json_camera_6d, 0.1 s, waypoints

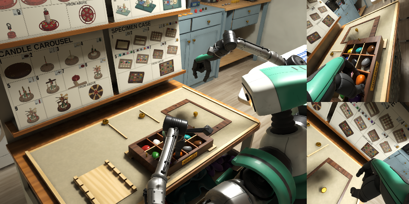R 215 -112 1243, -3 86 51, -72 -37 59, 19, tips 15 23 124, 15 71 125, 6 43 74, -9 40 66, -21 39 59. L 87 189 999, 0 87 50, -6 50 -87, 12, tips 15 -27 125, 15 -65 126, 7 -45 63, -10 -42 56, -22 -41 51. Base. Camera 709, 1 -86 -50
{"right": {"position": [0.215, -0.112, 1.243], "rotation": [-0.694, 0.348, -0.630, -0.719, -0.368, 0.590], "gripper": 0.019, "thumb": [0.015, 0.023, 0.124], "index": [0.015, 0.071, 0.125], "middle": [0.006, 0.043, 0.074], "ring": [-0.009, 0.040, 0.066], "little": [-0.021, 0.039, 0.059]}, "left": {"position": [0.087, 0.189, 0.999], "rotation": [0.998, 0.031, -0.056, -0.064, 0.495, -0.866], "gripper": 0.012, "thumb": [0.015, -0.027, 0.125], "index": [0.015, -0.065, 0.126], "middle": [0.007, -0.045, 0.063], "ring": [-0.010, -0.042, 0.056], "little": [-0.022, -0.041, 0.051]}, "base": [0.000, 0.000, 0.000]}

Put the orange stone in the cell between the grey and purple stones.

{"right": {"position": [0.215, -0.113, 1.244], "rotation": [-0.686, 0.349, -0.639, -0.727, -0.361, 0.584], "gripper": 0.019, "thumb": [0.015, 0.023, 0.124], "index": [0.015, 0.071, 0.125], "middle": [0.006, 0.043, 0.074], "ring": [-0.009, 0.040, 0.065], "little": [-0.021, 0.039, 0.059]}, "left": {"position": [0.087, 0.188, 1.000], "rotation": [0.998, 0.037, -0.053, -0.064, 0.497, -0.865], "gripper": 0.011, "thumb": [0.014, -0.027, 0.125], "index": [0.015, -0.065, 0.126], "middle": [0.007, -0.045, 0.063], "ring": [-0.010, -0.042, 0.056], "little": [-0.021, -0.041, 0.051]}, "base": [0.000, 0.000, 0.001]}
